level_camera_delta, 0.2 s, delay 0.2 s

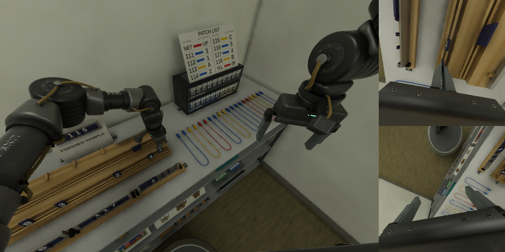R 244 303 235, 0 100 0, -97 0 24, 110. L -151 606 432, 0 100 0, -57 0 82, 4. Camera 708, 0 73 68, 100 0 0

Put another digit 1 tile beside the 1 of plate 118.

R500500499500500500500 L507471430500500500496
